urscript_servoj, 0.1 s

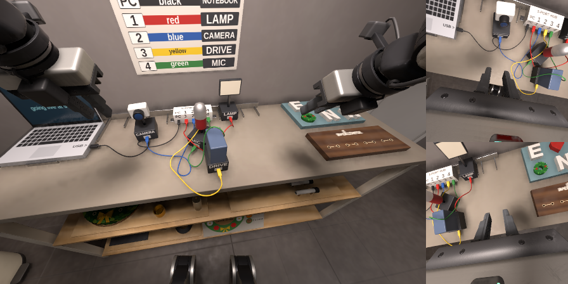R joints 139 70 -121 132 -97 69 55, 424 -246 227, 57 8 -82, 14 -99 0, 26. L joints 138 64 -111 129 -81 88 71, 376 246 251, 37 5 -93, 15 -99 0, 26. Torso joints 348. Base. Head 0 46. Camera 120 0 422, 70 0 -72, 0 -100 0
servoj([2.4245, 1.2194, -2.1195, 2.3009, -1.6862, 1.2074, 0.9557]) # right
rq_move(194) # right
servoj([2.4130, 1.1166, -1.9320, 2.2566, -1.4069, 1.5388, 1.2429]) # left
rq_move(195) # left
set_torso([0.348])
set_base([0.000, 0.000, 0.0000])
set_head([0.0005, 0.8009])

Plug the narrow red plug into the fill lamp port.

servoj([2.4330, 1.2277, -2.1130, 2.3016, -1.6703, 1.2235, 0.9441]) # right
set_base([0.000, 0.000, -0.0001])
set_head([-0.0022, 0.7993])
